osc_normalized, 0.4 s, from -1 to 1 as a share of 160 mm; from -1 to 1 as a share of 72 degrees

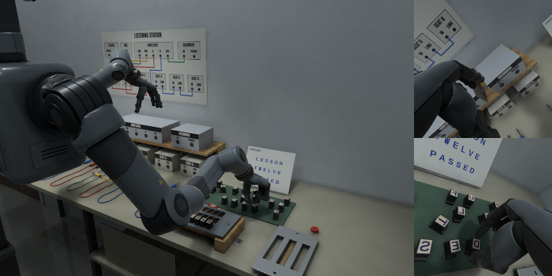R 624 -324 51, 0 0 -100, 90 -44 0, 14, tips 17 25 123, 25 67 125, 6 44 75, -13 40 67. L 583 168 345, 0 0 -100, -100 0 0, 96, tips 17 13 122, 29 -106 123, 6 -107 125, -18 -107 121. Base. Camera -225 -776 607, 75 59 -31, 61 -79 -1

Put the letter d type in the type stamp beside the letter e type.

[0.010, -0.014, -0.086, 0.000, 0.000, 0.000, 0.71, 0.000, 0.000, 0.000, 0.000, 0.000, 0.000, 0.000, 0.000, 0.000, 0.000, 0.000, 0.000, 0.000, 0.000, 0.000, 0.000, 0.000, 0.000, -1.00, 0.000, 0.000, 0.000, 0.000, 0.000, 0.000, 0.000, 0.000, 0.000, 0.000, 0.000, 0.000, 0.000, 0.000, 0.000]
